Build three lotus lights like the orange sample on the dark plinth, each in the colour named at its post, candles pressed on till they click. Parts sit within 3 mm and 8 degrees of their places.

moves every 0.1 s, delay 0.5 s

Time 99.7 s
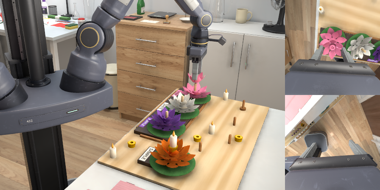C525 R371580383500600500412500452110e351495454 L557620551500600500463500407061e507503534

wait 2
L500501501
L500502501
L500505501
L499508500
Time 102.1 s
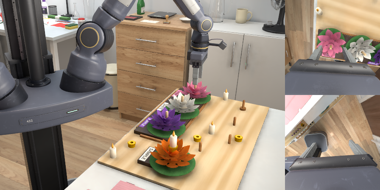C525 R371580383500600500412500452110e351495454 L559621545500600500463500407066e508503532

L516504447499500500497
L516504449
L516505448500500500497
L516505446
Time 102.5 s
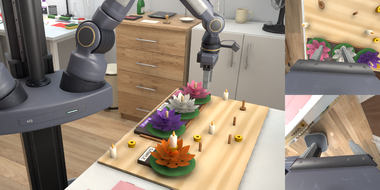C525 R371580383500600500412500452110e351495454 L565619526500600500463500407063e510505525

L516505449500500500497
L515508451
L513513457499500499497
L509519471
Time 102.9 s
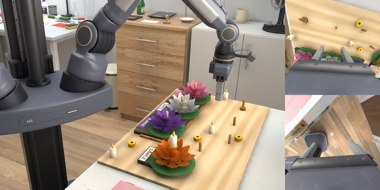C525 R371580383500600500412500452110e351495454 L572621504500600500463500407057e515510514

L504521487499500500497
L501514497
L500504500500500500497
hold
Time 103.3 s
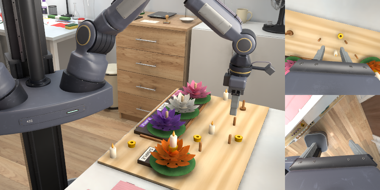C525 R371580383500600500412500452110e351495454 L579624482499600501463501407051e519519501

L499499501500500499497
hold
L499499501500500500497
hold
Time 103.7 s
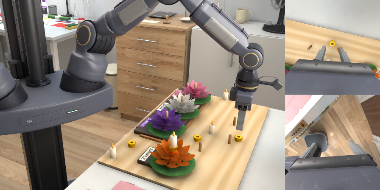C525 R371580383500600500412500452110e351495454 L581632473499600500463500407045e523526496

L500499501500500500497
hold
hold
L499507501
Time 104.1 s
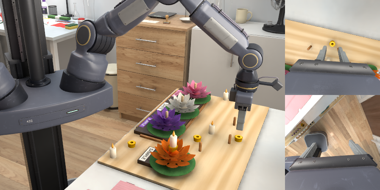C525 R371580383500600500412500452110e351495454 L581632473500600500463500407039e523526496

L499515500
L500520500
L500521500
L499519501
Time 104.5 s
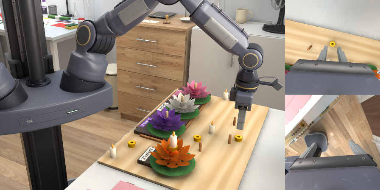C525 R371580383500600500412500452110e351495454 L581632473500600500463500407033e523526496

L499513501
L499507501
hold
hold
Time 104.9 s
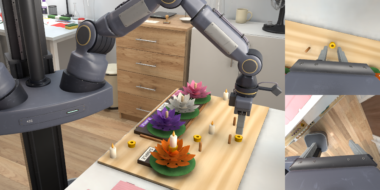C525 R371580383500600500412500452110e351495454 L581637473500600501463500407033e524529495

L500499501500500500485
hold
hold
L499499500
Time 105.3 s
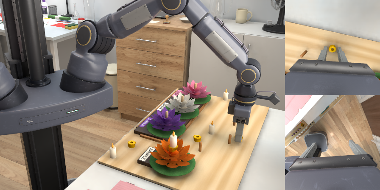C525 R371580383500600500412500452110e351495454 L581644473500600501463500407033e526533494

hold
hold
L500499501500500500494
hold
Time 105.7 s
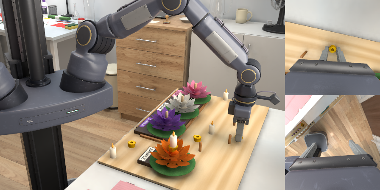C525 R371580383500600500412500452110e351495454 L581644474500600501463500407022e526533494

hold
L497487502
L494475506
L484468517
L474470529
L466476537
L462483541
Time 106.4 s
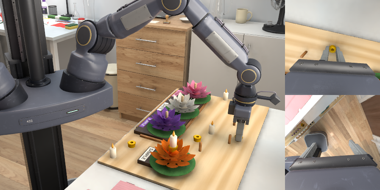C525 R371580383500600500412500452110e351495454 L581642474499600501463500407022e526532494

L461487541
L462487541
L462486542
L461486543500500500500
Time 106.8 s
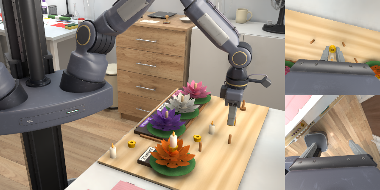C525 R371580383500600500412500452110e351495454 L574631482500600500463500407022e521521499

L463487541
L464489539
L472497530
L483506518
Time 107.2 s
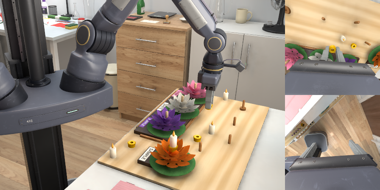C525 R371580383500600500412500452110e351495454 L558625500500600500463500407022e511507511

L493507509
hold
L499500501
hold
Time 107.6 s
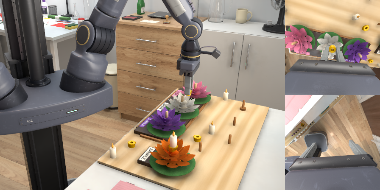C525 R371580383500600500412500452110e351495454 L542621516500600500463500407022e500498526

hold
L500501500
L500503500
L500507501
L499510501
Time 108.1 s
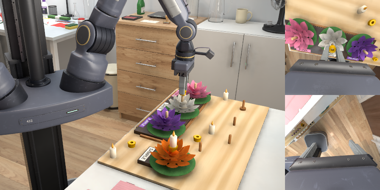C525 R371580383500600500412500452110e351495454 L540623519500600500463500407022e499498528

L499514501
L499516501500500500510
L499511501500500500505
hold
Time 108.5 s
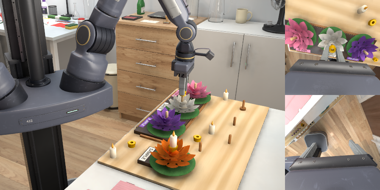C525 R371580383500600500412500452110e351495454 L540624519500600500463500407022e500498527

hold
hold
hold
hold
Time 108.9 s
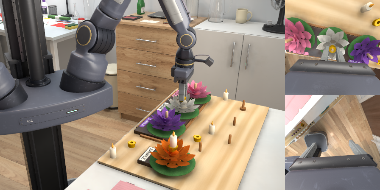C525 R371580383500600500412500452110e351495454 L540630519500600501463500407022e505501524

hold
L500487500
L498475498500500500505
L487475487
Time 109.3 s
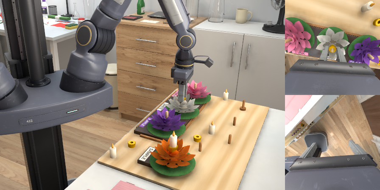C525 R371580383500600500412500452110e351495454 L540630519500600501463500407027e505501524

L475484473
L468493463
L464499458
L462503457e492497482
L461503457e492498477
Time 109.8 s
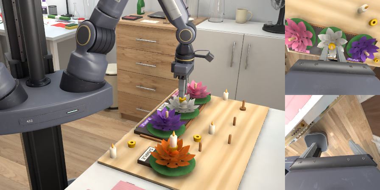C525 R371580383500600500412500452110e351495454 L539624518500600500463500407027e501499526

L461503456e491498474
L462503457e490500472
L462503456e488500468
L462503457e485501466
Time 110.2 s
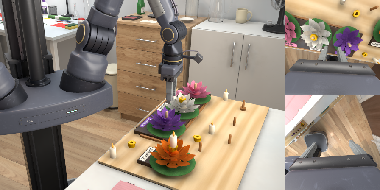C525 R371580383500600500412500452110e351495454 L525621503500600501463501407032e494495526

L463506458
L467511463499500501500
L477517474
L489521489
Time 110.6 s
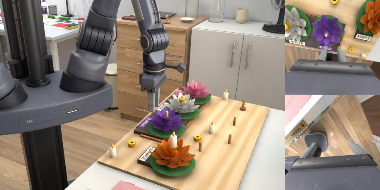C525 R371580383500600500412500452110e351495454 L509623484500600501463501407032e490495515

L497515497
hold
hold
hold
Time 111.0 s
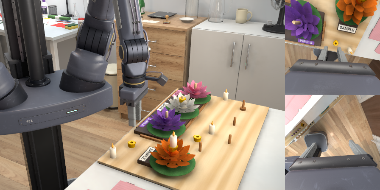C525 R370580383500600500412500452110e351495454 L494627467500600501463501407032e483496499

hold
hold
L501499501
hold
